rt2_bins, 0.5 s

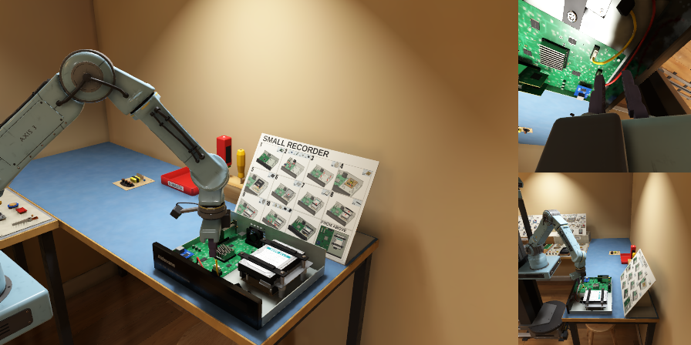R 509 -291 106, 1 -1 -100, -78 -63 0, 23. Base. Camera -118 -935 656, 72 58 -37, 63 -78 2

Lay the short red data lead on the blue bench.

0 128 149 134 129 127 57 175 128 128 128
